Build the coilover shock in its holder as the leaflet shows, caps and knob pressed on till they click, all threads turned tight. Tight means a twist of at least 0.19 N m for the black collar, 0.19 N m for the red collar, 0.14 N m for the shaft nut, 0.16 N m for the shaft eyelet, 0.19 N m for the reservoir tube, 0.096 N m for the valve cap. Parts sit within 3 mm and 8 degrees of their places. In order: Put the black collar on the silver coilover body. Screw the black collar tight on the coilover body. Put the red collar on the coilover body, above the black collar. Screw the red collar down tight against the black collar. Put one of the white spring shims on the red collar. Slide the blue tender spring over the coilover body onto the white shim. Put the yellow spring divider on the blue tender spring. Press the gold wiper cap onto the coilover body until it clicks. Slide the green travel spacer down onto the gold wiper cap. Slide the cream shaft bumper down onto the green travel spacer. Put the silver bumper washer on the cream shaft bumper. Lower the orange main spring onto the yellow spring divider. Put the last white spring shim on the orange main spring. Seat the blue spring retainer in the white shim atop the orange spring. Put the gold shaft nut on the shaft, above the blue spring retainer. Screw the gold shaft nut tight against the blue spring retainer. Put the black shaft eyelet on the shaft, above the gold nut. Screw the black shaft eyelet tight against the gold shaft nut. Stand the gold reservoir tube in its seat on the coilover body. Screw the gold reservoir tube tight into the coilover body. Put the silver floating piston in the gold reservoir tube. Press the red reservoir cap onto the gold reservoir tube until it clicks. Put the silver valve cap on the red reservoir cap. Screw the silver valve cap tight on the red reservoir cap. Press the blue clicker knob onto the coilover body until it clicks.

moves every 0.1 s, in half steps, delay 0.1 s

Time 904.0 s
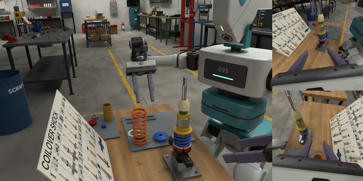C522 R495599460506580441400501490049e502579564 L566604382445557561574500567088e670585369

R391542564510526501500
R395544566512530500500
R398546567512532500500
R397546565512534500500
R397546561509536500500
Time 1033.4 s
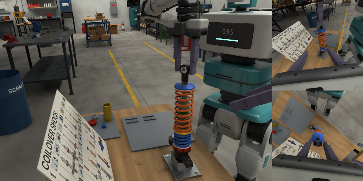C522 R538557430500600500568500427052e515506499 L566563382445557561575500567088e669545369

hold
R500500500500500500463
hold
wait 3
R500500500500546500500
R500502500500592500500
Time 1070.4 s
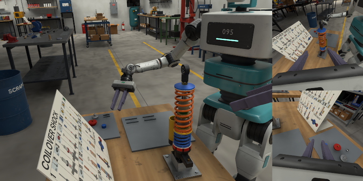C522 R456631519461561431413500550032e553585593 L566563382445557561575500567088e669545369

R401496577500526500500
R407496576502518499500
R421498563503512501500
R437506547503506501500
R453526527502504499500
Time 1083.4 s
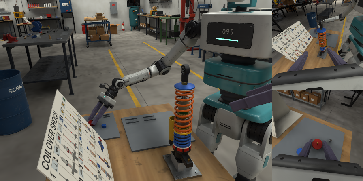C522 R428652518440571462446500584047e536591573 L566563382445557561575500567088e669545369

hold
hold
R502476499
R505452497
R517442486500496500500
R534448471500490500500
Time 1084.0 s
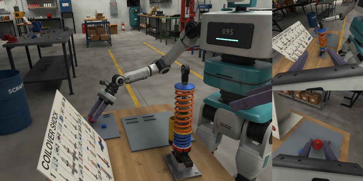C522 R431643516441571461445500583047e536589576 L566563382445557561575500567088e669545369

R555456455500484500500
R574466440498480501500
R588466429498474501500e523500519
R598464426499468498500e516494521
R603458430499460498500e507482528
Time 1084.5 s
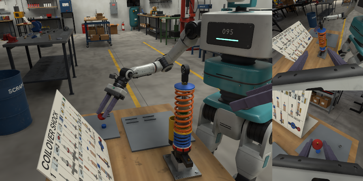C522 R454632498452571449427499568047e542588583 L566563382445557561575500567088e669545369

R605456434500456500500
R608454439499452498500
R609452441499448498500
R610450442499448498500
R610448442497448499500
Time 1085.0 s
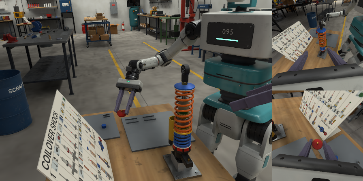C522 R484619482480571433404500529047e539580590 L566563382445557561575500567088e669545369

R608446439497446499500
R603446439500446500500
R600444437500448500500
R599442432499448498500
R599450432499454498500e459524424
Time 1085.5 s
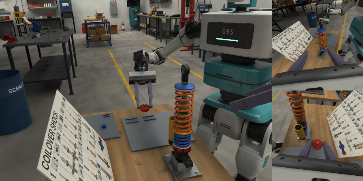C522 R509606467511571431401500485047e528579581 L566563382445557561575500567088e669545369

R598462433497462499500
R591478437498474501500
R580494446500486500500
R561502461
R541506475
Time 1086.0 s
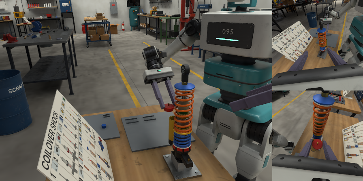C522 R533602451525571434406500465047e523586563 L566563382445557561575500567088e669545369

R522504485
hold
hold
hold
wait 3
R500518500
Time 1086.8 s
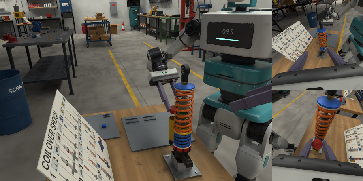C522 R535602450525571434406500465047e524587561 L566563382445557561575500567088e670545369

R500536500
R500536500
R500524500
R501512502
R500504500
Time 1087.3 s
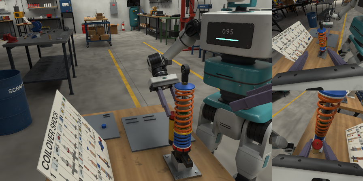C522 R535609450525571434406500465047e527589564 L566563382445557561575500567088e670545369

hold
hold
R500506500
R500512500
hold
hold
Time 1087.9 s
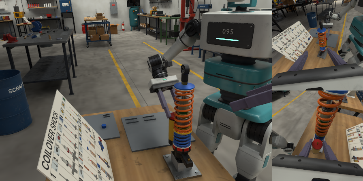C522 R535611449525571434406500465047e527589564 L566563382445557561575500567088e670545369

hold
hold
R500502500
R500506500
R500508500
R500512500
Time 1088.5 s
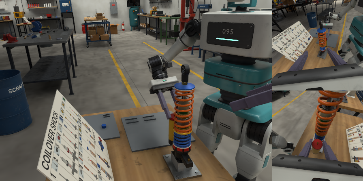C522 R535611449525570434406500465047e527589564 L566563382445557561575500567088e669545369

R499514498
R501516497
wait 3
R500510500
R499506503
R499500503
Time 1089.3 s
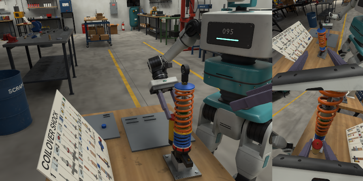C522 R535612449525570433406500465047e528589564 L566564382445557561575500567088e670545369

R498496504
R499494503
hold
hold
R499494503500500500514
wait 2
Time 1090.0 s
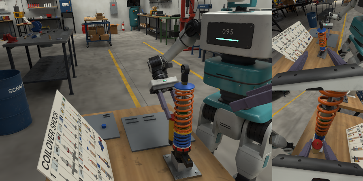C522 R535612449525571434406500465047e527589564 L566563382445557561575500567088e670545369

hold
hold
hold
hold
hold
R491494524
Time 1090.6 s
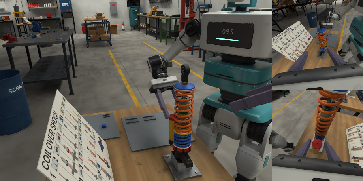C522 R535611450525571434406500465061e527589564 L566563382445557561575500567088e669545369

R480488546500500500497
R466488558499502498500e507472561
R450496563499506498500e511468565
R427512558500510500500
R406526549500512500483
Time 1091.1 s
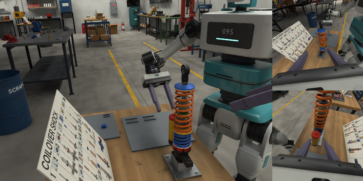C522 R520611466521570432405500470048e529581580 L566563382445557561575500567088e670545369

R392534545500516500500
R387536548500520500490
R385536554500524500500
R385534556500528500500
R387532560501534502500e513498515
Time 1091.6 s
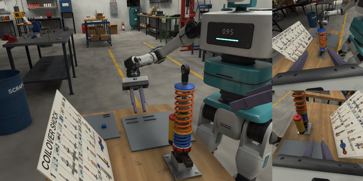C522 R489620480507570429400501492031e531576586 L566563382445557561574500567088e670545369

R389532563501540502500
R391530567501546502500
R390528569501550502500
R391528571500552500500
R390528574502554499500
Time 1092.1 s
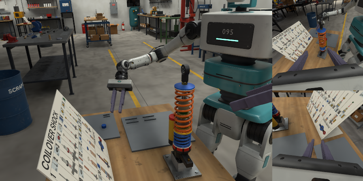C522 R461627497478570432405501531031e534575590 L566563382445557561575500567088e669545369

R390524574503558501500e504508495
R393520575501560502500e502514487
R394518576500562500500e496516481
R395516578500562500500e489522472
R403514571503558501500e485526462
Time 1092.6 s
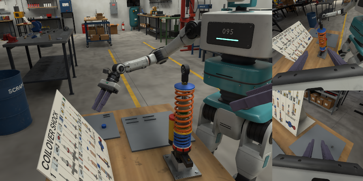C522 R432633519446570454435501576031e533579586 L566564382445557561574500567088e670545369

R415518560503552501500
R431532541500540500500
R449546520500526500500
R467548503
R480540493501504502500
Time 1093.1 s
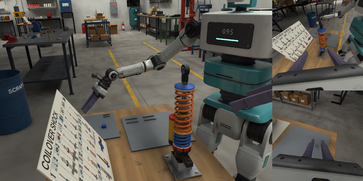C522 R414644528435571473462501592031e528585573 L566563382445557561574500567088e669545369

R491522492
R497508495
hold
hold
hold
R499518498
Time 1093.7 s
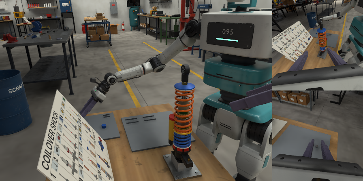C522 R413645528435571473462500593031e527586571 L566563382445557561575500567088e669545369

R499536498
R502542499
R502534499
R500520500
hold
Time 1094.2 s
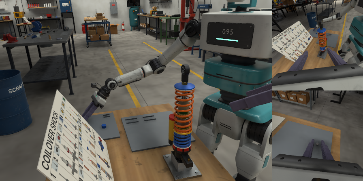C522 R413654528435571473462500593031e527587567 L566563382445557561575500567088e669545369

hold
R500500500500500500476
hold
hold
hold
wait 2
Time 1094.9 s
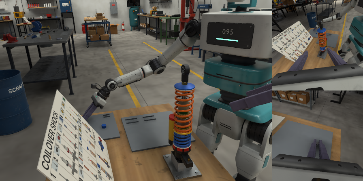C522 R413654528435571473462500593012e527587567 L566563382445557561575500567088e669545369

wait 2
R502476499
R505450497500498500500
R522440490501492502500
R544444480499484503500
R570450465496474505500
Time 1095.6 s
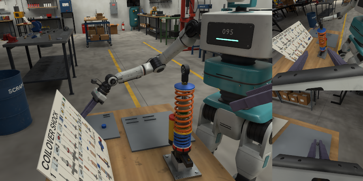C522 R418643525435570470457499590012e530585576 L566563382445557561575500567088e669545369

R591456453495464507500
R606458447493458508500
R612456441492456507500e538460566
R610452435493452504500e523452556
R608450432495448503500e505446545
